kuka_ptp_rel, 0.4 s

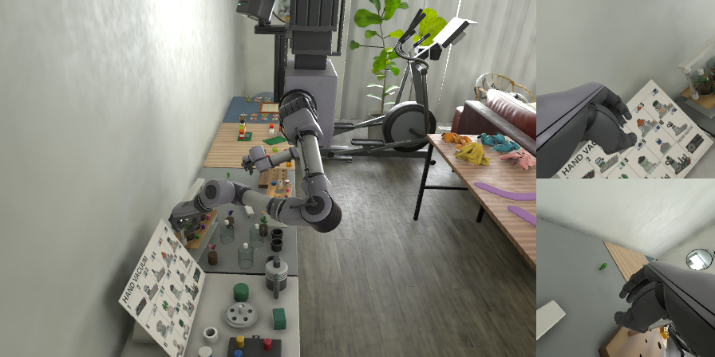R joints -26 22 90 -36 -59 86, 269 -534 102, -6 -29 -96, 51 -83 22, 24, tips 15 27 124, 22 66 126, 5 67 125, -11 40 66, -27 38 59. L joints -31 59 134 25 -44 32, 399 351 323, 17 -5 -99, -95 25 -17, 23, tips 15 -28 124, 22 -66 125, 5 -66 125, -11 -40 66, -27 -38 60. Torso joints 688. Base. Camera 79 1441 1092, 4 -89 -46, -100 -5 1

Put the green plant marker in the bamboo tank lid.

R: PTP_REL {A1 16.51, A2 6.89, A3 -17.69, A4 20.60, A5 12.83, A6 -24.66}
R: GRIP(23.8)
L: PTP_REL {A1 0.03, A2 0.07, A3 -0.03, A4 0.02, A5 0.03, A6 0.04}
L: GRIP(23.6)
